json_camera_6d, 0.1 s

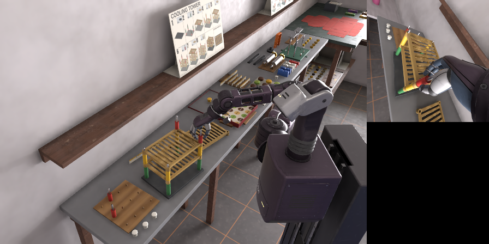R 73 61 1360, -1 79 61, -100 4 -6, 24, tips 13 21 105, 20 57 105, 5 58 105, -8 34 52, -18 33 46. Base. Camera 1090, 1 -79 -61
{"arm": {"position": [0.073, 0.061, 1.360], "rotation": [0.073, 0.613, -0.786, -0.997, 0.038, -0.063], "gripper": 0.024, "thumb": [0.013, 0.021, 0.105], "index": [0.020, 0.057, 0.105], "middle": [0.005, 0.058, 0.105], "ring": [-0.008, 0.034, 0.052], "little": [-0.018, 0.033, 0.046]}, "base": [0.000, 0.000, 0.000]}

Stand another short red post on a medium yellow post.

{"arm": {"position": [0.069, 0.035, 1.337], "rotation": [0.059, 0.613, -0.788, -0.998, 0.028, -0.052], "gripper": 0.028, "thumb": [0.013, 0.019, 0.105], "index": [0.020, 0.060, 0.105], "middle": [0.005, 0.059, 0.105], "ring": [-0.008, 0.034, 0.054], "little": [-0.018, 0.033, 0.048]}, "base": [0.000, 0.000, 0.000]}
